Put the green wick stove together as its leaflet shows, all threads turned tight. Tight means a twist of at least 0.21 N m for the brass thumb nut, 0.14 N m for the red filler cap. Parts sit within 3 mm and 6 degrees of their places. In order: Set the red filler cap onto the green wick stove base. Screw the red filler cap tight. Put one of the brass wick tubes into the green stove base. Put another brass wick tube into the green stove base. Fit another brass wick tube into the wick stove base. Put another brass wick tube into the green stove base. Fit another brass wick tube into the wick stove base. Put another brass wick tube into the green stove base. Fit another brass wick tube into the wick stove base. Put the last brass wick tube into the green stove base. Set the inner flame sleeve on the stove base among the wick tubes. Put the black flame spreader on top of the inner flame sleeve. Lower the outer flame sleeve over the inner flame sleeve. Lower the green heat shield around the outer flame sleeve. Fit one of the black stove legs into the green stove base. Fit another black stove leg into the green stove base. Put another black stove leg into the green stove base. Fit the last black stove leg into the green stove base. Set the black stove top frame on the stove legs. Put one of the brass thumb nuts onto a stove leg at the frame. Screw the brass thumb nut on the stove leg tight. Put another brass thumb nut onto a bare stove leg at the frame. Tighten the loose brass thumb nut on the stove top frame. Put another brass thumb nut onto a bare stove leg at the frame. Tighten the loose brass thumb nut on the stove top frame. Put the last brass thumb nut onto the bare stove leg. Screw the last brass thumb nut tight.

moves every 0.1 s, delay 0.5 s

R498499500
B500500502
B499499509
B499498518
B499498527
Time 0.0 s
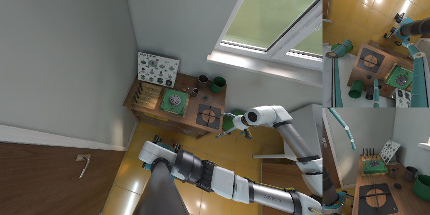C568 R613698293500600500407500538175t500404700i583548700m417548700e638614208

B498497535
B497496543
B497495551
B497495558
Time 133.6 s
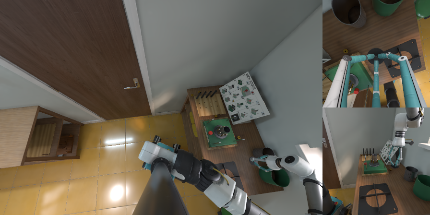C568 R675736242500600500427500432011t500488698i510506699m490506699e626630173

R460487560
R460490560
R460493561
R460496560
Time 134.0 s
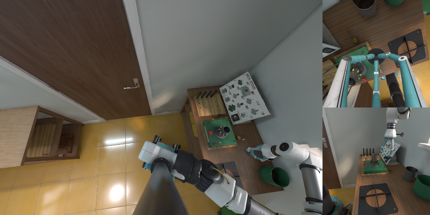C568 R662725262500600500428500431011t500488698i510506699m490506699e632633180

R461503557
R465510551500499500500
R474517536
R484519521
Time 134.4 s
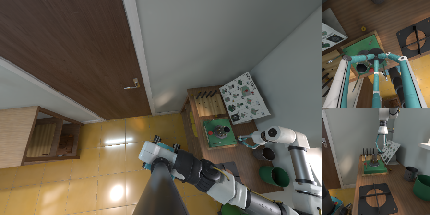C568 R651722278499600500428500431011t500488698i510506699m490506699e638641188

R493515508
hold
hold
R498500500
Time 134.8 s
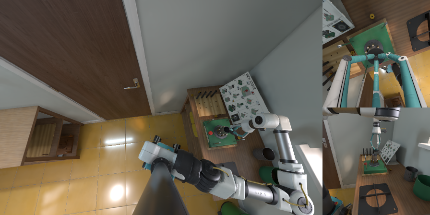C568 R639724296499600500428499430011t500488698i510506699m490506699e645656205

hold
hold
R498505499
R498511499t500508497i489492495m511492495
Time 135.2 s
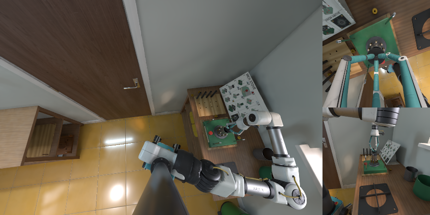C568 R637729299499600500429499430011t500488698i510506699m490506699e646661211

R498516498e500496497
R498516499e500496497
R498513499e499499497
R499511499e499502498
Re499502498
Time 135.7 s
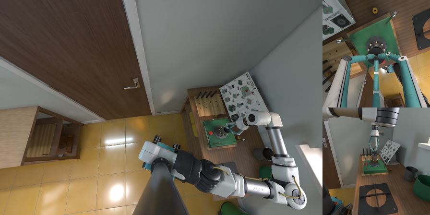C568 R637730299499600500429499430011t500488698i510506699m490506699e646661211

hold
R498500500
hold
hold
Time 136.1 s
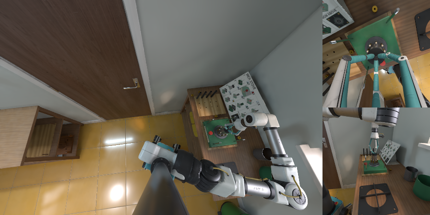C568 R637735299499600500429499430011t500487698i510505698m490505698e645661211

hold
hold
hold
hold
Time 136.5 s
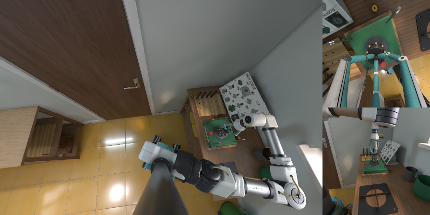C568 R637737299499600500429499430011t500487698i510505698m490505698e645661211

Rt500505499i494496498m505497498
R499500500t500499500i500500501m500500501
Ri501500500m499500500
Rt500499500i502501500m499501500
Rt500498500m498501500
Ri502501500m498501500
Rt500498500i502501500m498501500
Rt500498500i502501500m498501500
R499494499500501499500m498501500
R499484499m498501500
R507475494500506499500i502501500m497501500
R520470485500513498500t500500501i502502501m498501501
R535473474501521497500t500493501i507505501m493504501
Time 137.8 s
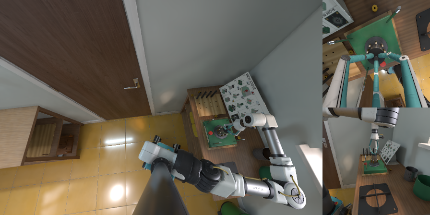C568 R637737299499600500429499430016t500484698i513507698m488507698e646661211

R545482464502528495500t500487501i511507501m489507501
R550490457502532495500t500483500i515509500m486509500
R551495453502534494500t500483500i515509500m485509500
R551497451503535494500t500484500i515509500m485509500e483467461
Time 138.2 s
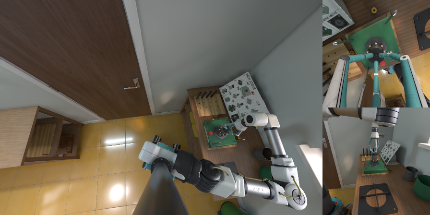C568 R639731298500600500425500434021t500482699i515508698m485508698e645659209

R551498450504536494500t500484500i515508500m485509500
R551500450505536494500t500484500i515508500m485509500
R552502451505535495500t500484500i515509500m485509500
R553505454505534495500t500488500i511507500m489506500
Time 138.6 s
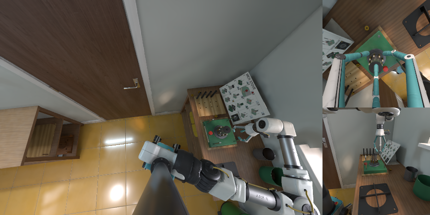C568 R653727288505600501410505457053t500466699i529517699m472516699e643652200

R554508457505532495500
R555514460505531495500i502501500
R554521462505529495500
R556526469505525496500
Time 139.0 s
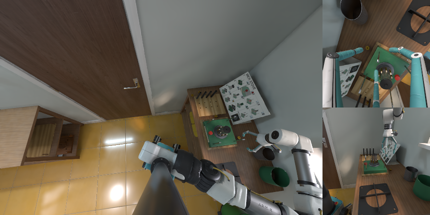C568 R670727273511599502401511496099t500444700i548528699m452528699e638641188

R559528478504519496500
R560527488503514497500
R559526495502510497500
R550524499502508498500
